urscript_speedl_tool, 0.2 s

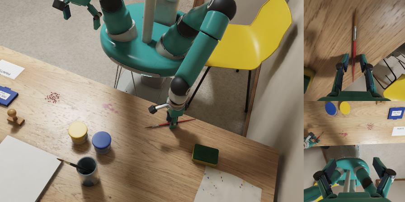R -175 580 741, 0 100 0, -93 0 37, 96. L 166 953 616, 0 100 0, -26 0 97, 32. Camera 968, 7 80 60, 100 -9 0

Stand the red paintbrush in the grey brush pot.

speedl(in_tool([0.000, 0.000, 0.000, 0.00, 0.00, 0.00]), a=5) # right
rq_move(0) # right
speedl(in_tool([0.002, 0.001, 0.000, 0.00, 0.00, 0.00]), a=5) # left
rq_move(198) # left
